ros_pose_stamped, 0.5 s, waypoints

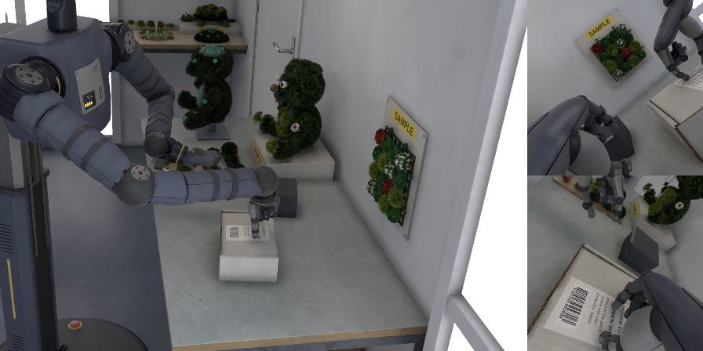R 568 30 91, 0 0 -100, -18 98 0, 20, tips 15 23 124, 15 71 125, 6 44 75, -10 40 66, -21 39 59. L 422 191 110, 56 10 -82, -81 -14 -57, 25, tips 15 -19 125, 15 -75 126, 6 -43 75, -10 -40 66, -22 -40 59. Base. Camera 935 -1505 1038, -20 87 -45, 96 26 7
right_pose: {position: {x: 0.5676, y: 0.0298, z: 0.0912}, orientation: {x: 0.088, y: -0.996, z: 0.000, w: 0.000}}
right_gripper: {position: 0.0196}
right_thumb: {thumb_x: 0.0148, thumb_y: 0.0226, thumb_z: 0.1244}
right_index: {index_x: 0.0150, index_y: 0.0711, index_z: 0.1252}
right_middle: {middle_x: 0.0064, middle_y: 0.0435, middle_z: 0.0746}
right_ring: {ring_x: -0.0098, ring_y: 0.0402, ring_z: 0.0663}
right_little: {little_x: -0.0214, little_y: 0.0392, little_z: 0.0592}
left_pose: {position: {x: 0.4222, y: 0.1908, z: 0.1095}, orientation: {x: -0.730, y: 0.614, z: -0.191, w: 0.230}}
left_gripper: {position: 0.0255}
left_thumb: {thumb_x: 0.0148, thumb_y: -0.0187, thumb_z: 0.1245}
left_index: {index_x: 0.0155, index_y: -0.0750, index_z: 0.1257}
left_middle: {middle_x: 0.0059, middle_y: -0.0433, middle_z: 0.0746}
left_ring: {ring_x: -0.0101, ring_y: -0.0402, ring_z: 0.0657}
left_little: {little_x: -0.0216, little_y: -0.0395, little_z: 0.0592}
base: {forward: 0.0000, left: 0.0000, turn_left: 0.000}

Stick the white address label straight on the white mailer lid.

right_pose: {position: {x: 0.5333, y: 0.0178, z: 0.0955}, orientation: {x: 0.088, y: -0.996, z: 0.000, w: -0.001}}
right_gripper: {position: 0.0198}
right_thumb: {thumb_x: 0.0150, thumb_y: 0.0228, thumb_z: 0.1244}
right_index: {index_x: 0.0153, index_y: 0.0714, index_z: 0.1250}
right_middle: {middle_x: 0.0064, middle_y: 0.0435, middle_z: 0.0747}
right_ring: {ring_x: -0.0098, ring_y: 0.0403, ring_z: 0.0666}
right_little: {little_x: -0.0212, little_y: 0.0392, little_z: 0.0591}
left_pose: {position: {x: 0.4219, y: 0.1907, z: 0.1106}, orientation: {x: -0.730, y: 0.614, z: -0.192, w: 0.231}}
left_thumb: {thumb_x: 0.0148, thumb_y: -0.0192, thumb_z: 0.1245}
left_index: {index_x: 0.0154, index_y: -0.0751, index_z: 0.1257}
left_ring: {ring_x: -0.0101, ring_y: -0.0403, ring_z: 0.0654}
left_little: {little_x: -0.0213, little_y: -0.0395, little_z: 0.0589}
base: {forward: 0.0001, left: 0.0000, turn_left: 0.000}
